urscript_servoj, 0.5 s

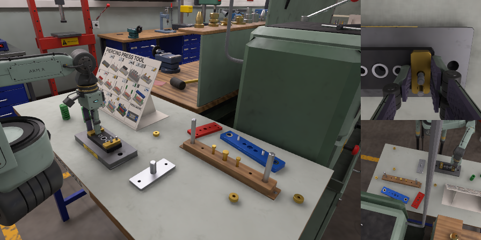R joints -107 106 79 119 -109 -92 -13, 512 287 61, 0 0 -100, 1 100 0, 24. Torso joints 611. Base. Camera 198 -429 485, 65 60 -47, 68 -73 2
servoj([-1.8753, 1.8435, 1.3731, 2.0788, -1.9062, -1.6055, -0.2290])
rq_move(205)
set_torso([0.611])
set_base([0.000, 0.000, 0.0000])

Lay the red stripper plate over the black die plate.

servoj([-1.8758, 1.8427, 1.3743, 2.0800, -1.9049, -1.6042, -0.2293])
rq_move(173)
